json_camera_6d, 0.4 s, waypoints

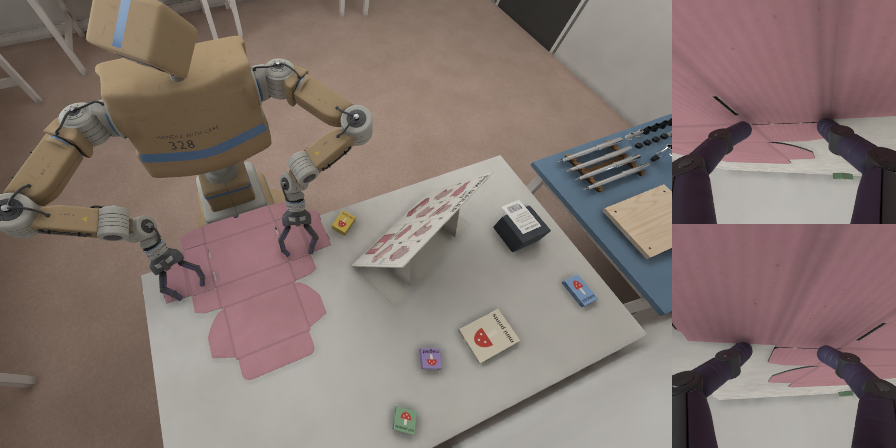R -453 203 1023, 41 80 44, 83 -53 20, 59, tips 0 -37 146, 0 38 146. L -123 91 1094, 2 93 36, 98 -9 18, 59, tips 0 38 146, 0 -37 146. Base. Camera 1023, 2 -48 -88
{"right": {"position": [-0.453, 0.203, 1.023], "rotation": [-0.392, -0.280, 0.876, 0.826, -0.527, 0.201], "gripper": 0.059, "thumb": [0.000, -0.037, 0.146], "index": [0.000, 0.038, 0.146]}, "left": {"position": [-0.123, 0.091, 1.094], "rotation": [-0.199, -0.345, 0.917, 0.980, -0.092, 0.179], "gripper": 0.059, "thumb": [0.000, 0.038, 0.146], "index": [0.000, -0.037, 0.146]}, "base": [0.000, 0.000, 0.000]}

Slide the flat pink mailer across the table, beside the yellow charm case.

{"right": {"position": [-0.453, 0.204, 1.024], "rotation": [-0.390, -0.283, 0.876, 0.825, -0.530, 0.196], "gripper": 0.061, "thumb": [0.000, -0.039, 0.146], "index": [0.000, 0.038, 0.146]}, "left": {"position": [-0.123, 0.091, 1.095], "rotation": [-0.204, -0.346, 0.916, 0.979, -0.088, 0.185], "gripper": 0.061, "thumb": [0.000, 0.039, 0.147], "index": [0.000, -0.038, 0.146]}, "base": [0.000, 0.000, 0.000]}
